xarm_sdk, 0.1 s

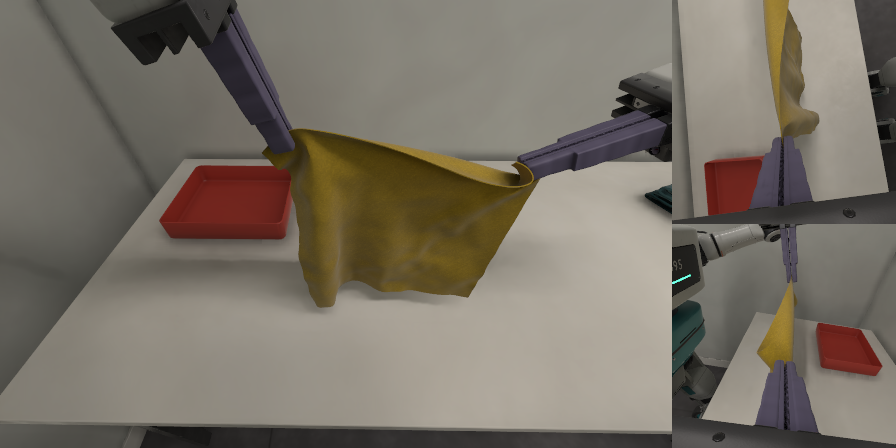R 418 -229 1134, -1 90 -43, 100 1 0, 2. L 413 59 1173, 25 -25 -93, -97 0 -26, 2. Base. Head 0 45. Camera 151 0 1305, 71 0 -71, 0 -100 0
right.set_servo_cartesian([418.2, -229.4, 1134.2, 179.8, -64.6, 90.8])
right.set_gripper_position(14)
left.set_servo_cartesian([412.6, 58.8, 1172.8, -164.7, -14.2, -93.7])
left.set_gripper_position(13)
base.move(0.0, 0.0, 0.0)
head.move(0.1, 45.1)

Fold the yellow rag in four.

right.set_servo_cartesian([418.2, -229.7, 1134.2, 179.8, -64.6, 90.8])
right.set_gripper_position(33)
left.set_servo_cartesian([412.3, 58.9, 1172.8, -164.6, -14.2, -93.7])
left.set_gripper_position(0)
base.move(-0.1, 0.0, 0.0)
head.move(0.0, 45.0)
